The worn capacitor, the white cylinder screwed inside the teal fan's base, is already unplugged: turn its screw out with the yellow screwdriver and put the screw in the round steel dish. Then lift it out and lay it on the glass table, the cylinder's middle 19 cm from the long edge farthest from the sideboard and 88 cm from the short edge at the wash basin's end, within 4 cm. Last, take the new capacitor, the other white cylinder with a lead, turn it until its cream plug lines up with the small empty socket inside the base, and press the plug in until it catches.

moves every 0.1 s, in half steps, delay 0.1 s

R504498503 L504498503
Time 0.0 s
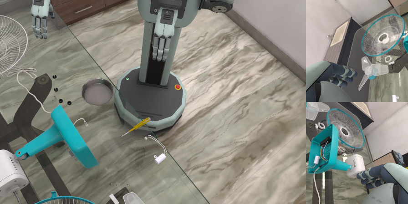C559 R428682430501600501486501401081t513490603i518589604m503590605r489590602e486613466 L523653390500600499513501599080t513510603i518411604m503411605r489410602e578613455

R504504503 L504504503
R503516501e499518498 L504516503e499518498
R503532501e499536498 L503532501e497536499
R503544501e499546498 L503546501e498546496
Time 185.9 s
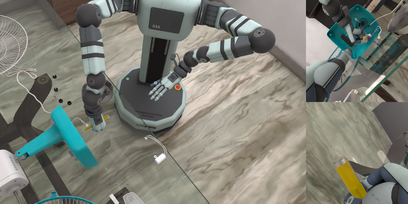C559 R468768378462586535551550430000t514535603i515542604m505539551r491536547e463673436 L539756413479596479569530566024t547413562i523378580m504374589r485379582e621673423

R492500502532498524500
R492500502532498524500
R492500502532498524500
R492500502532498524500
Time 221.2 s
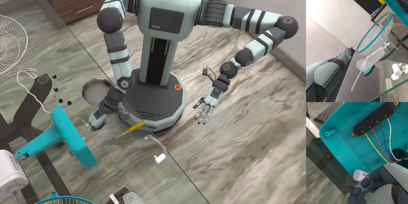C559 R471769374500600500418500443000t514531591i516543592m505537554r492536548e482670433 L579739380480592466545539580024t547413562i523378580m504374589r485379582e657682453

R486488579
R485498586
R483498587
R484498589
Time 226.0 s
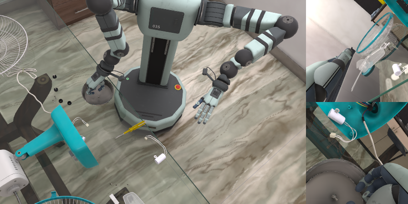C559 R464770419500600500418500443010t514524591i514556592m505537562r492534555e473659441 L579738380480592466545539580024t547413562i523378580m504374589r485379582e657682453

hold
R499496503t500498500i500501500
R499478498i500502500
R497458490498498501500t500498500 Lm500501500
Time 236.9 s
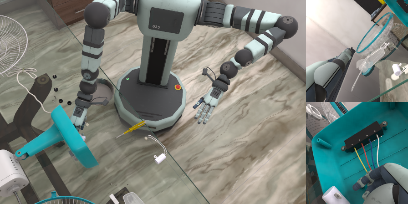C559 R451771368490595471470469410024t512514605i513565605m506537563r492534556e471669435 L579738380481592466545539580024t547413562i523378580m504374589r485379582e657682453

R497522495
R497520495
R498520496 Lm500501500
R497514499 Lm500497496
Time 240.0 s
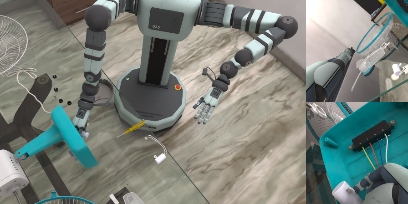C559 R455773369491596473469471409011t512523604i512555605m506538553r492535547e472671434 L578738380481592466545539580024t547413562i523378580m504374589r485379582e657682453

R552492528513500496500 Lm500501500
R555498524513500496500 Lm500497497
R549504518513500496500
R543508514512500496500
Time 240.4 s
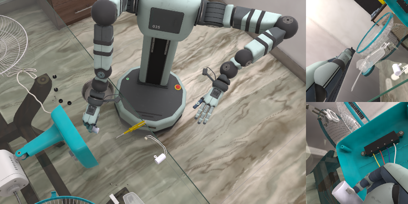C559 R466772374494598482468481407011t513523604i512555605m506538553r492536547e477666435 L579738380481592466545539580024t547413562i523378580m504374589r485379582e657682453

R529512510507500496500 Lm500500499
R514514506504500498500 Lm500500499
R506518504
R499522503 Lm500501500
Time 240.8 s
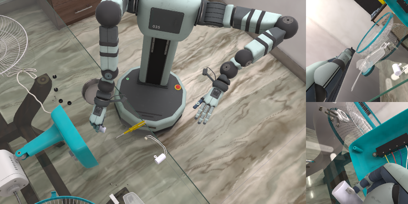C559 R472775376495599487468486406011t513523604i512555605m506538553r492536547e481666435 L579738380481592466545539580024t547413562i523378580m504374590r485379582e657682453

R498516501 Lm500497496
hold
hold
hold
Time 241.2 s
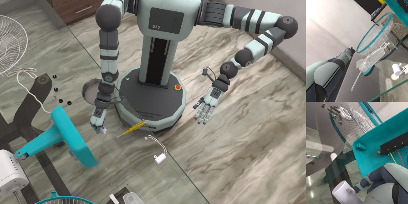C559 R472778376495599487468486406011t513523604i512555605m506538553r492536547e481669433 L578738380481592466545539580024t547413562i523378580m504374590r485379582e657682453

hold
Rt501512497i502489497
Rt500504499i500496499
Rt500499500i500501500 Lm500501500
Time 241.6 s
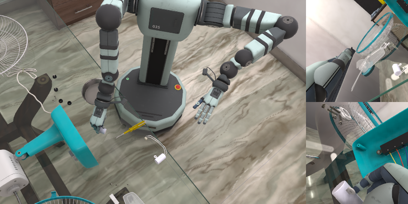C559 R472778376495599487468486406012t513523604i513556605m506538553r492536547e481669433 L579738380480592466545539580024t547413562i523378580m504374589r485379582e657682453

Lm500497496
Rt500499500
Ri500501500
Rt500497500i500503500 Lm500497496
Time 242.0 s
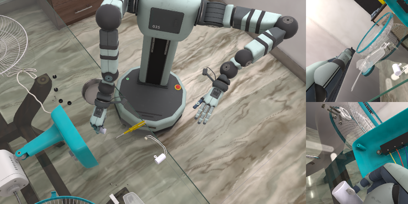C559 R472778376495599487468486406014t512521605i512557605m506538553r492536547e481669433 L579738380481592466545539580024t547413562i523378580m504374589r485379582e657682453

Rt500493500i500507500m500499503r500499503
Rt500492500i500507500m500500505r500498505 Lm500501500
Rr500498505 Lm500497497
Rm499500505r500499505
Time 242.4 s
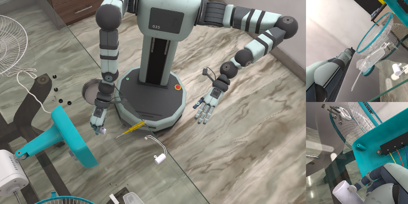C559 R472777376495599487468486406024t512514605i512564605m506537556r492534550e481669433 L579738380481592466545539580024t547413562i523378580m504375591r485379582e657682453

Rt500499500m499499504r500500504
R499496503i500501500m500499504 Lm500500499
R499484503t500499500r500500502 Lm500500499
R499466503
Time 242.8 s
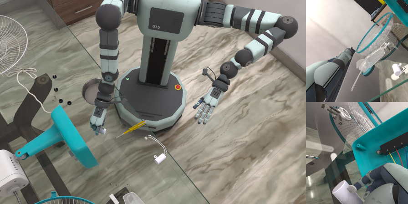C559 R472777376495599487468486406026t512513605i512566605m505537561r492534555e481669433 L579738380481592466545539580025t547413562i523378580m504373588r485379582e657682453

R499452503 Lm500501500
R498446501 Lm500497496
R498452501
R498462501
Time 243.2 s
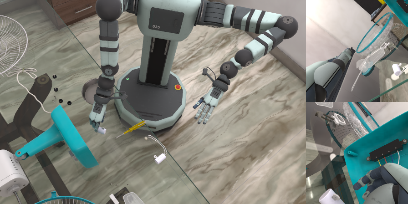C559 R472767376495599487468486406027t512512605i512566605m506537562r492534556e481662437 L579738380481592466545539580024t547413562i523378580m504375591r485379582e657682453

R499480503
hold
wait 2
Lm500501500
R501498502t500502500i500498500 Lm500497496
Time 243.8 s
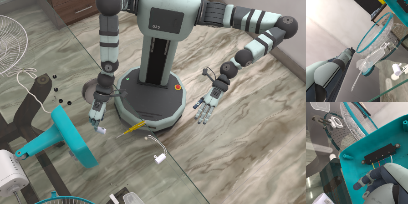C559 R472764376495599487468486406027t512512605i512566605m506537562r492534556e481658440 L579738380481592466545539580024t547413562i523378580m504374589r485379582e657682453

R521498501500506496500t500505500i500495500
R546498497501514493500t500505500
R571496494500520491500t500505500i500495500 Lm500497496
R590496493500526487500t500505500i500495500
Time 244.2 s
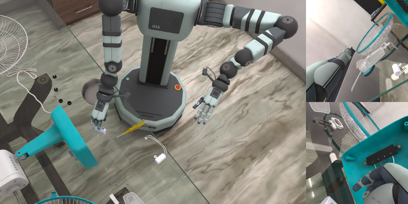C559 R476764375497599487463487408021t512515605i512562605m506537562r492534556e484658440 L578738380481592466545539580024t547413562i523378580m504374589r485379582e657682453

R601498492501530484500t500501500i500499500 Lm500501500
R606504492502532486500t501506499i501494499m500500499r500500499e549528487 Lm500497497
R604510493500532487500t500501500i500499500m499500500r500501500e529544477
R599514493499532485500t500503500i500497500r500501500e519556471
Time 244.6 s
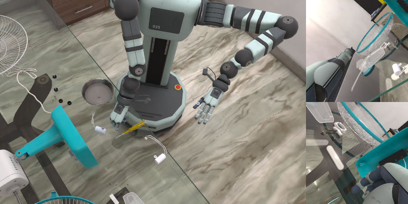C559 R497763373504599487444492418016t512519605i513558605m506537562r492534555e497662438 L579738380480592466545539580024t547413562i523378580m504375591r485379582e657682453

R595516493499530485500t501508498i501493498m500500499r500500499e521564470 Lm500500499
R587518495500526487500t499500500i500501500m500500501r500499500e524570472 Lm500500499
R558522496501518493500t500498500e518566478
R528524497500510496500m500500501r500500501e510550484 Lm500501500
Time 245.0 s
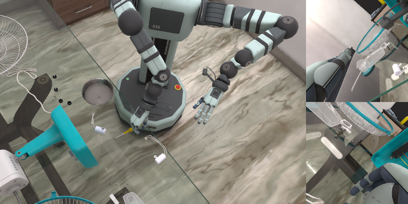C559 R518767371511598486427498432007t513525604i513553604m505536561r492534555e501674432 L578738380481592466545539580024t547413562i523378580m504374589r485379582e657682452

R509516500e503528492 Lm500497496
hold
hold
hold
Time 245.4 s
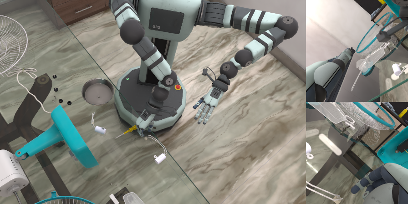C559 R522771370512598485424500435013t513521604i513558605m505537562r492534556e502681430 L578739380481592466545539580024t547413562i523378580m504375590r485379582e657682453

R497512495500496500500t500501500i500499500
R496526487500494500500t500503500i500498500
R496528488t501508499i501493499m500500498r500500498
R500522496500498500500t500501500i499500500m500501500r500500499e496528493
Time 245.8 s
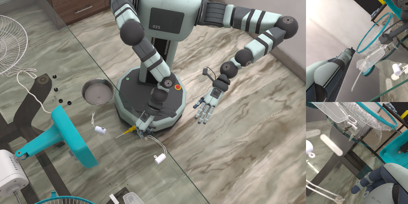C559 R522773369513598486425500433012t513522604i513557605m505536562r492534556e502683429 L579738380480592466545539580024t547413562i523378580m504374589r485379582e657682453

R499520498t500498500i500501500m500500501r500500501e496528493 Lm500501500
R500520500t499496501i499503501m500500501r500500501e499528494 Lm500497496
R500512500
hold
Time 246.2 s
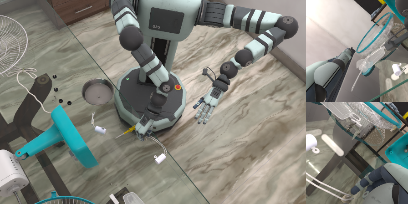C559 R522778368513598486426500433011t513523604i513556605m505537563r492534556e502688428 L578738380481592466545539580024t547413562i523378580m504375591r485379582e657682453

Lm500497496
hold
Rt500503500i500497500 Lm500501500
Rt500507500i501493500 Lm500497497
hold
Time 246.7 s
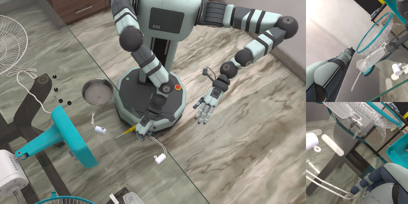C559 R522779367513598486426500433010t512523605i513556606m505537562r492534556e502689428 L579738380480592466545539580024t547413562i523378580m504375591r485379582e657682453

Rt500506500i501493500
Rt500506500i500493500 Lm500500499
Rt500505500i500493500 Lm500500499
Rt500502499
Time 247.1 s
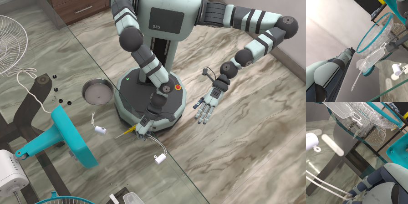C559 R522779367513598486426500433000t513530605i513548607m505537562r492534556e502689428 L579738380480592466545539580025t547413562i523378580m504373588r485379582e657682453

Rt501509497i502490496m500500499r500500499 Lm500501500
Rt502517493i503484493m500500497r500500497 Lm500497496
Rt503523490i504481490
Ri503483491m500500497
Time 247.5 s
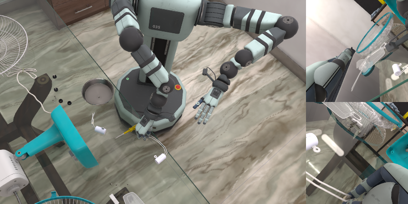C559 R522779367513598486426500433000t513529605i514544606m505537561r492534554e502689428 L579738380481592466545539580024t547413562i523378580m504375591r485379582e657682453

Rm500500497r500500498
Rt502520492i504481491r500500498
Ri503480490m500500497r500500498
hold
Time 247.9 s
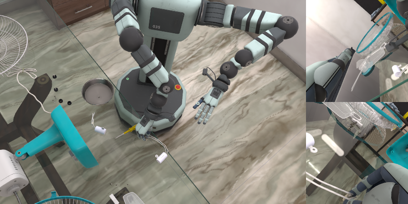C559 R522779367513598486426500433000t512532604i514546606m505537557r492534551e502689428 L579738380481592466545539580024t547413562i523378580m504374589r485379582e657682453

Rm500500498r500500498 Lm500501500
Rm500500498 Lm500497496
Rt503521491i504479490m500500498r500501498
R495494503500496504500t503522490i504478489r500501498
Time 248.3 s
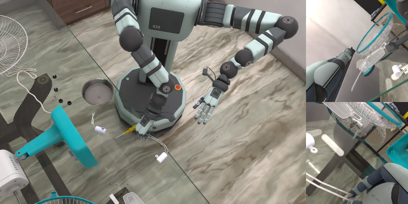C559 R522779367513598486426500433000t512531604i514546605m505537555r492534549e502689428 L579738380481592466545539580024t547413562i523378580m504375590r485379582e657682453

R493490504499492512500m500501498e500504500 Lm500497496
R491486504499490516500r500501499e498504501
R488486504501490515500 Lm500501500
R488484504501488515500 Lm500497497
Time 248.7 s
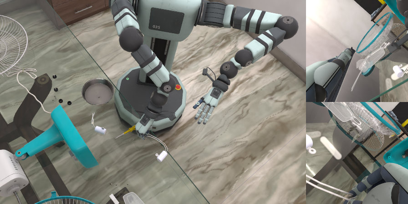C559 R521777368505599486430494428000t512532604i514546606m505538553r492535547e502689428 L579739380481592466545539580024t547413562i523378580m504374589r485379582e657682453

R489484505499488516500
R485482505499486521500
R479480506500484522500 Lm500500499
R474474506499482525500 Lm500500499
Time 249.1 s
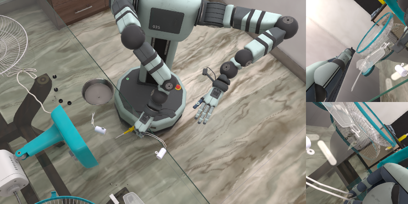C559 R518774368495599487438486423000t512532604i514546606m505538552r492536547e503686429 L579738380481592466545539580025t547413562i523378580m504372587r485379582e657682453

R471472510498480528500t505521491r500501499
R470470511499480530500 Lm500501500
R469466509499480530500 Lm500497496
R466462508501480529500
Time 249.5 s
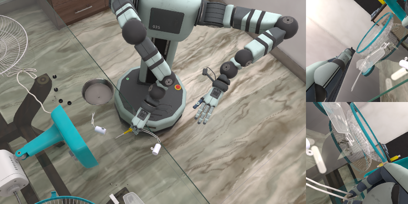C559 R511767370475596484456474414000t512532604i514546606m505538552r492536546e504681430 L579738380481592466545539580023t547413562i523378580m504376591r485379582e657682453

R464462509501480529500
R463462512498480528500
R463462512498480528500
R461460511499480530500
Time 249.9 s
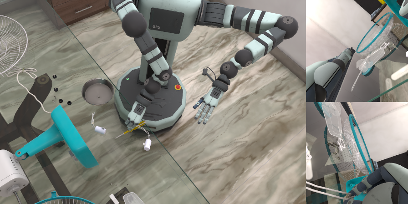C559 R503759371459589478475466409000t512532604i514546606m505538552r492537546e504674433 L579738380480592466545539580024t547413562i523378580m504374589r485379582e657682453

R459462512499480530500
R459464512500480527500 Lm500501500
R457464512500482527500 Lm500497496
R455464513499482530500e485476510
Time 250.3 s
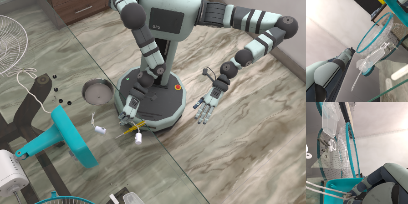C559 R494751373445578471497464407000t512532604i514546606m505538552r492537546e502667436 L579738380480592466545539580024t547413562i523378580m504375591r485379582e657682453

R455466513499480530500
R454468512498480528500 Lm500497496
R453468512498480528500
R453470512499480530500 Lm500501500
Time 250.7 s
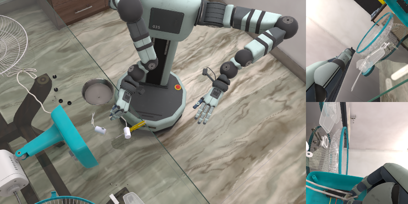C559 R486745374436567463516464408000t512532604i514546606m505538552r492537546e499662438 L579738380480592466545539580024t547413562i523378580m504374589r485379582e657682453

R451474513501480529500 Lm500497497
R451476513500480527500
R449478514498480528500
R446482513499480530500 Lm500500499
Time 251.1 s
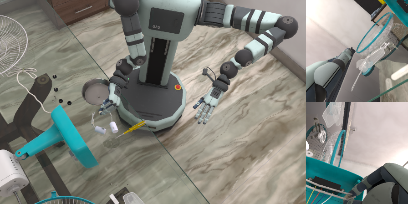C559 R474738377429551451539471413000t512532604i514546606m505538552r492537546e495658441 L579738380480592466545539580025t547413562i523378580m504372588r485379582e657682453

R446486513499480530500 Lm500500499
R447490515500482527500t506522490
R452494515499482525500 Lm500501500
R462498512499484521500e538498504 Lm500497496
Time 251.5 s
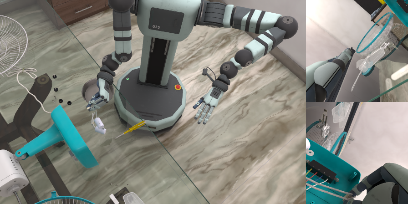C559 R463735379428536441556481419000t513532604i514546606m505538552r492537546e491655443 L578738380481592466545539580024t547413562i523378580m504374590r485379582e657682453

R473496509499490516500e548506498
R487496504e535508498
R496498502501498502500e518504500
Re504502500
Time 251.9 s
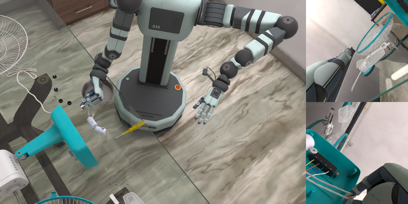C559 R458734380428529436563486423000t514532604i514546606m505538552r492537546e498655443 L579739380480592466545539580024t547413562i523378580m504374589r485379582e657682453

hold
hold
R499500503
R494504501 L487496500500502500500m500501500
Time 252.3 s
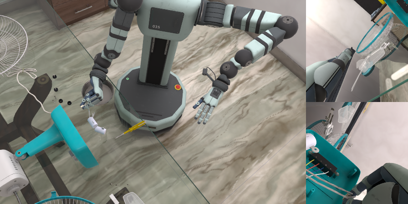C559 R458734380429529436563486423000t514532604i514546606m505538552r492537546e499655443 L578738380481592466545539580024t547413562i523378580m504374589r485379582e657682453

R484510495e505516488 L464494495500506500500m500497496
R477514489e504520485 L439490490497510499500
R476514487503500501500t503522490e504522485 L414488485497512499500
R476514487e501520484 L400484483498514501500m500497496
